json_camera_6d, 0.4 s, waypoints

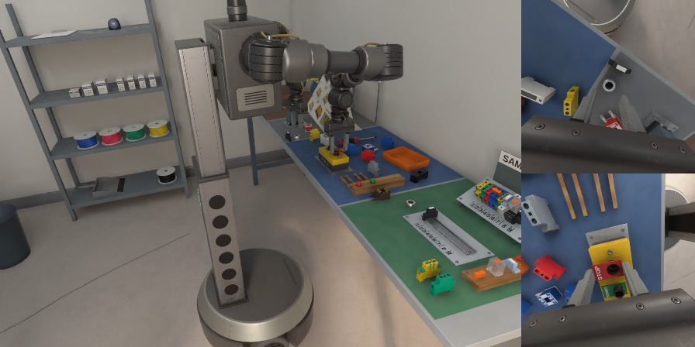R 317 -102 1415, 8 87 48, -96 19 -20, 49. L 179 -243 1705, 8 87 48, -57 -36 74, 41. Base. Camera 698, -8 -87 -48
{"right": {"position": [0.317, -0.102, 1.415], "rotation": [0.264, 0.446, -0.855, -0.961, 0.191, -0.197], "gripper": 0.049}, "left": {"position": [0.179, -0.243, 1.705], "rotation": [-0.818, 0.331, -0.471, -0.571, -0.358, 0.739], "gripper": 0.041}, "base": [0.000, 0.000, 0.000]}

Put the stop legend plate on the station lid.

{"right": {"position": [0.317, -0.097, 1.417], "rotation": [0.265, 0.446, -0.855, -0.961, 0.191, -0.198], "gripper": 0.039}, "left": {"position": [0.178, -0.243, 1.705], "rotation": [-0.818, 0.331, -0.471, -0.571, -0.358, 0.739], "gripper": 0.041}, "base": [0.000, 0.000, 0.000]}
